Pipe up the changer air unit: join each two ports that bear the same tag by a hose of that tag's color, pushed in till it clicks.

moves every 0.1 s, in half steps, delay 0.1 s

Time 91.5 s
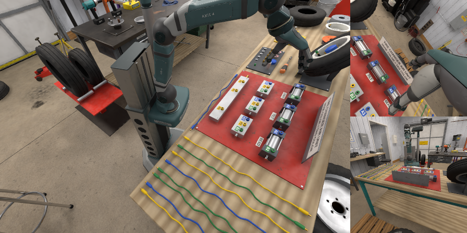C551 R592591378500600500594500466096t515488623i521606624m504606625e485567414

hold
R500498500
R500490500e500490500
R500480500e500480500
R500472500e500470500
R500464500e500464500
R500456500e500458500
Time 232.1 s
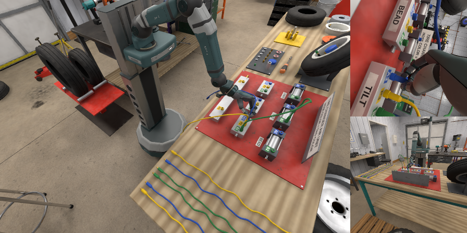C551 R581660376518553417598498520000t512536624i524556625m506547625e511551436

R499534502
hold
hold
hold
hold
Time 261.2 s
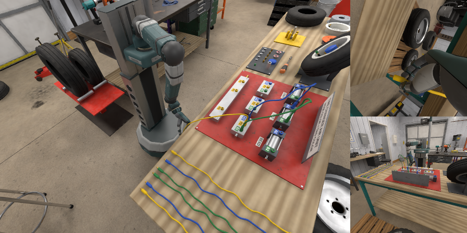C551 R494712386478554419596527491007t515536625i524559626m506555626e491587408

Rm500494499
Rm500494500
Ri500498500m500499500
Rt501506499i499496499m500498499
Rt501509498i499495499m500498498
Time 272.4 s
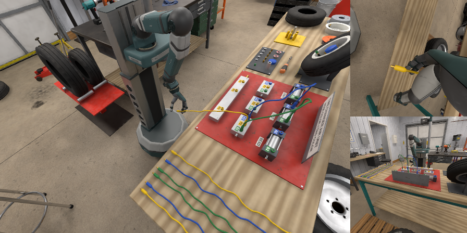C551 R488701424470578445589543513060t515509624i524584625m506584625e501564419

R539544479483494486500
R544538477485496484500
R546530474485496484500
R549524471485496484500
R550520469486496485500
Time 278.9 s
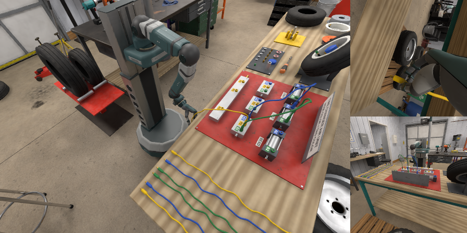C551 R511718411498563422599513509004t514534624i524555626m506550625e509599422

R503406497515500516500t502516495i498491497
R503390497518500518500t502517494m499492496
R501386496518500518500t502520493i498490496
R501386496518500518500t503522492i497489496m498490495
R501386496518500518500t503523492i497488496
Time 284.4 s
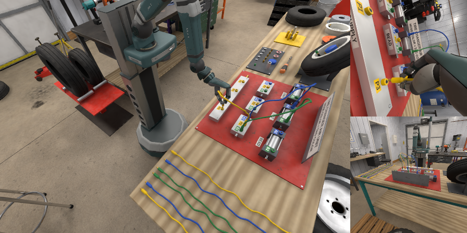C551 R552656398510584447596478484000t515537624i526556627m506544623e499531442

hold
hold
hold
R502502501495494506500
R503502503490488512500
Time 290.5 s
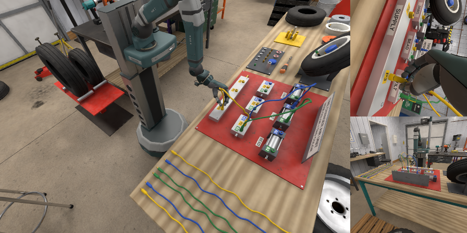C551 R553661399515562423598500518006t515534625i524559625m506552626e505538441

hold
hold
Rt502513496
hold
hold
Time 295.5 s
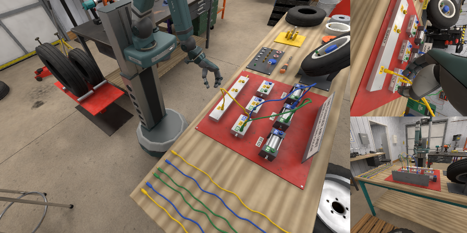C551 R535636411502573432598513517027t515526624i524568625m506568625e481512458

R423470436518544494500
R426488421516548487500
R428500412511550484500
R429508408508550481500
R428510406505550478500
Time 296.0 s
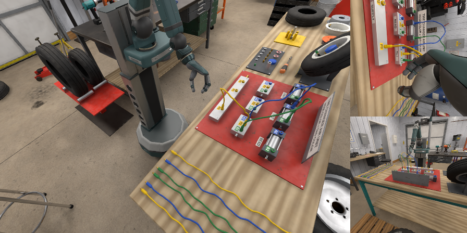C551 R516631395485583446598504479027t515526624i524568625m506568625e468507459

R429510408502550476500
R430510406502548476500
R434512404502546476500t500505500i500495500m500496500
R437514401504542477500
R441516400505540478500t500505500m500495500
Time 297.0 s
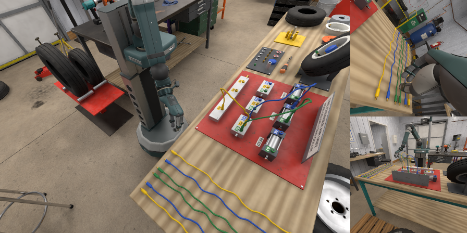C551 R487638347487594469552480417009t515534624i524558625m506559625e463519432

R451518397507534480500t500505499i499497499m500498499
R451518397507532480500t500502500i500499500m500499500
R451518403507530480500t501506498i499496499m500496499
R455516411507528482500t501512496i499494498m499493498
R463512426505522485500t500499500i500501500m500500501
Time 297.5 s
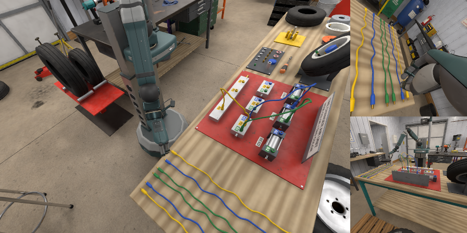C551 R476643322497598479522480405000t516540623i523555625m506555625e459530419

R473508445502516489500t499496502m500503501
R483506467501510493500
hold
R497502497
hold
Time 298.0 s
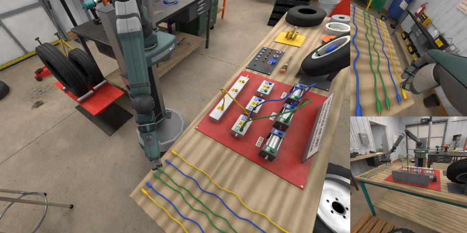C551 R472645312502598482511482402004t515538625i524556625m506557625e456538412

hold
R513508488500498500500
R532518475500496500500
R552530460500492500500
R566538451500490500500
R570540449500490500500
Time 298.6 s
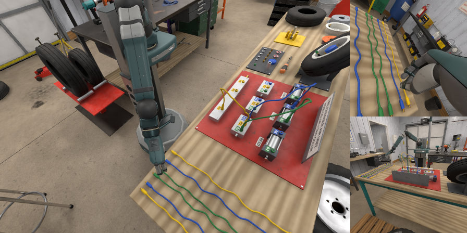C551 R478648307503598482514482403004t515538625i524556625m506557625e459543409

R571540448500490500500
R571540448500492500500
R573540449500492500500
R569544451500492500500
R562546456498494499500
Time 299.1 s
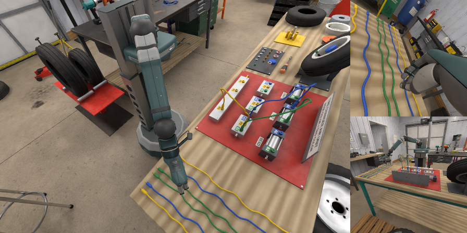C551 R496659293504599484522483404004t515538625i524556625m506557625e467565401

R540552471498496499500
R520552486
R508546494
R504536498
R501524498
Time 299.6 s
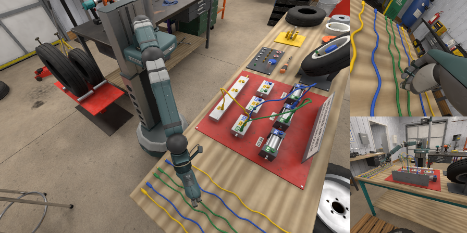C551 R505672286505599484526483405004t515538625i524556625m506557625e471589399

R497512503
R484508513
R466508524500504500500
R446506541500506500500t499496501
R433504553502508501500t499494501
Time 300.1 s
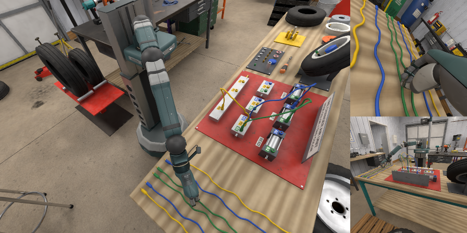C551 R503675288505598483524482405000t516542623i524556625m506557625e470586399

R429504558502508501500t498492501
R428504557502508501500t498492502
R432504555502508501500t498492502
R439504550503508500500t498492502
R453506539503506500500
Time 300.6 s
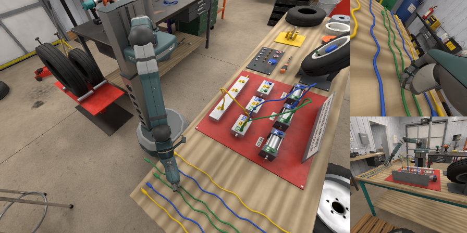C551 R485675302503598482518482403002t516539623i524556625m506557625e463566400

R465506525502504501500t498492502
R480506514502502501500
hold
hold
hold
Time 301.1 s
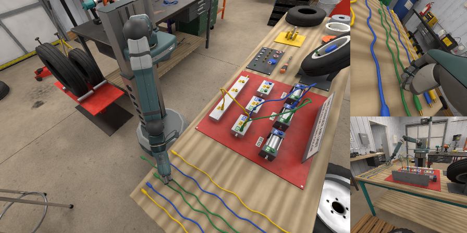C551 R478674307503598482515482403003t516538624i524556625m506557625e461561401

Rt498492502
hold
R497494503t498479501i500511500m500511500
R497470503t498477501
R495446509502494507500t499479500
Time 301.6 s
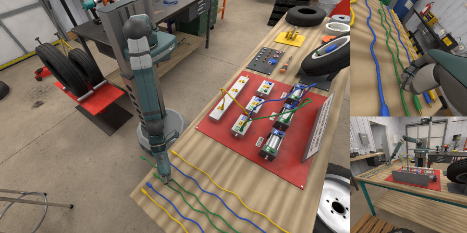C551 R478674308502598483515482403010t515533625i524558625m506559625e460561401

R490432518503480521500t501498499
R482444530506466536500t501507499
R479468534506458542500t501510499
R476484537508456543500t501507500
R474490536508454543500
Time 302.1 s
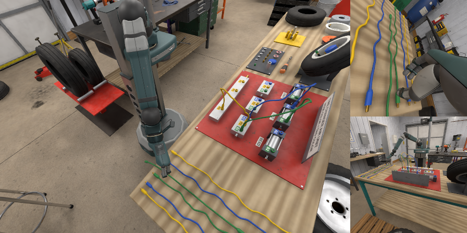C551 R474661313484597484538491408030t515522624i524567625m506567625e459548407

R473490538508452543500
R473490540509450542500
R473490540509450542500
R472490539509450539500
R471492541509450539500
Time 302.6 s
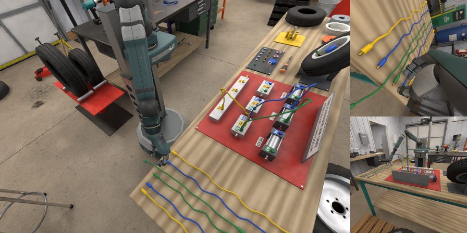C551 R466658323456587476572519433026t515526625i524567625m506568625e458540411

R471492541508448536500
R471490541508448536500
R469490542510446535500
R466494542510446535500
R465502541511446533500
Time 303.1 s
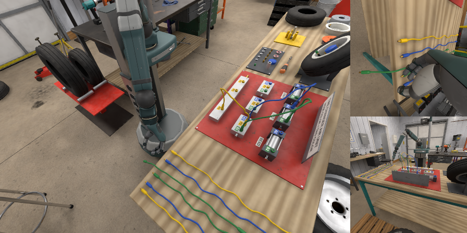C551 R459655333445572458583549474026t515526625i524567625m506568625e457533416

R467524538511452528500
R475554529509462521500
R483574517505476512500
R492578506503490505500
R499566502
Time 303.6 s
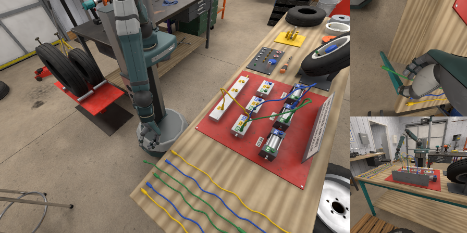C551 R452664341449564442574567509026t515526625i524567625m506568625e455536414

R502548501500500500500
R502528501
R500512500
hold
hold
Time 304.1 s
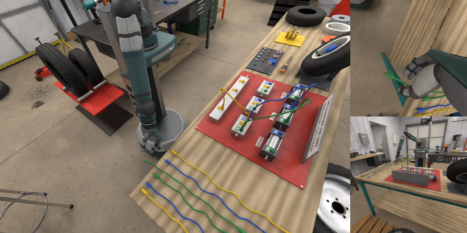C551 R452675341449564442573567510026t515526625i524567625m506568625e455544408

hold
R500512500497500500500
R496524499493502499500
R494538498491502498500
R493548496490502499500
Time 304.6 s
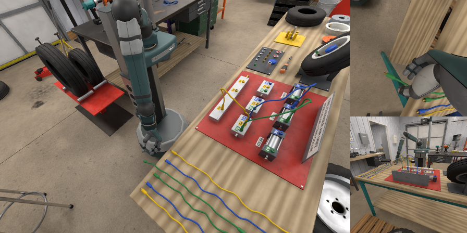C551 R451678341449562440573567507026t515526625i524567625m506568625e455546407

R491552498489504498500
R490552497489504498500
R491542489490502499500
R492532482493502499500
R494518479
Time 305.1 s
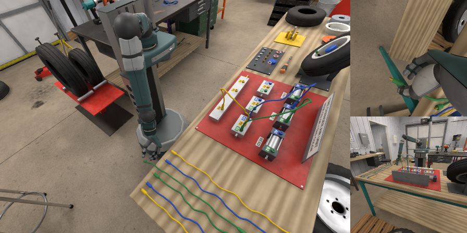C551 R448691339448557436574567500026t515526625i524567625m506568625e454557402

R494510479500502500500
R494504482
R496504489
R500502494
hold
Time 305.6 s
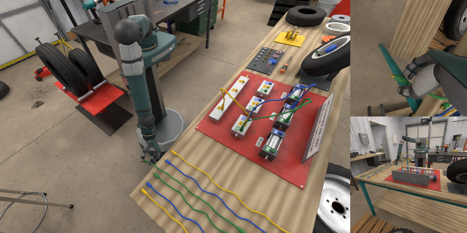C551 R447693335447557437574567498026t515526625i524567625m506568625e453561400

hold
Rt500505500i500496500m500495500
R500500500
Rt500505500i500496500m500495500
Rt500505500i500496500m500495500
Rt500505500i500496500m500495500
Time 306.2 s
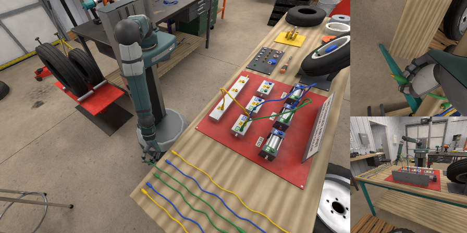C551 R447693334447557436574567498017t515531625i524563625m506562625e453561400

Rt500505500i500496500m500495500
Rt500505500i500496500m500495500
Rt500505500i500496500m500495500
Rt500500499i500501500m500495500
Rt500500499m500494500
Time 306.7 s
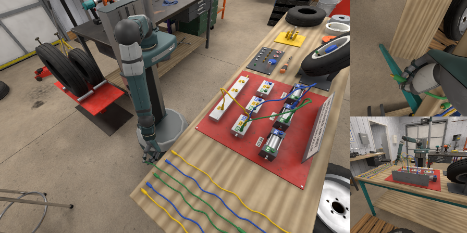C551 R447693334447557436574567498007t515535625i524559626m506556626e453561400

Rm500494499
Rm500493499
Rt500504499i500498499m500497498
Rt500509498i499496499m499496497
Rt501512497i499495499m499495497
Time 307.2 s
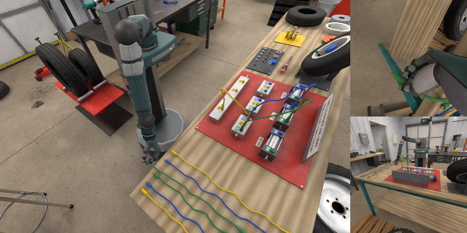C551 R447693334447557436574567498007t515533625i524560625m507552626e453561400

hold
Rt501512497i500496499m500493497
Rt501512496i500495498
Rt501513496
Rm499492496
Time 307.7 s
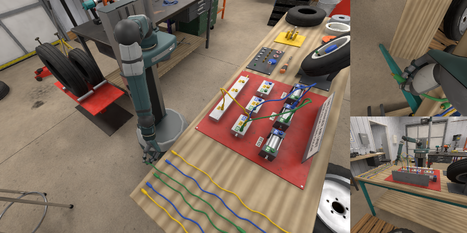C551 R447693334447557437574567498005t515535625i524558625m507552626e453561400

hold
R500496500t501515495i498495499m498491496
R499474502t502519493i498493498m498489495
R497448503t502520493i498492498
R497420503i499492497m498489494
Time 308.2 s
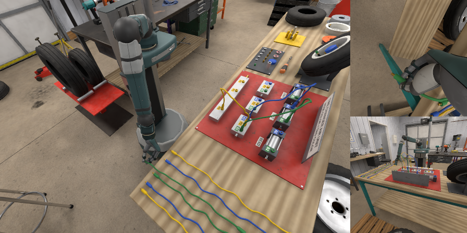C551 R447690334447557436574567498004t515535625i523558625m507552626e453559401

R496400502500502500500
R495388503t502522492i499491497m498488494
R493386505500504500500t503524491i498491497m499487493
R495388506500506497500t504527489i498490496m499485492
R496388507502510494500t504528488i497489495
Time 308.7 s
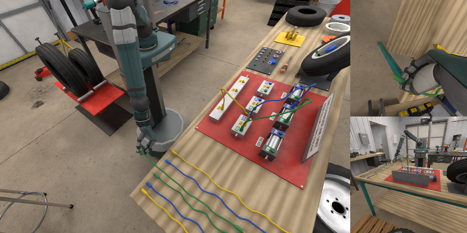C551 R446662336447557437575566497004t514536625i524557625m504552626e452539411

R498388511504514493500
R498388514503520490500
R498390517505526485500
R502390520507530482500
R503390524507536480500
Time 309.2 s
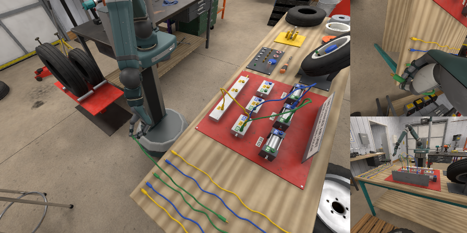C551 R446633340443564449579559486003t516536625i523556625m509552627e451520429

R503390527508540478500
R505392528508544478500
R505392528508546478500
R503392527508548478500
R502392528508548478500
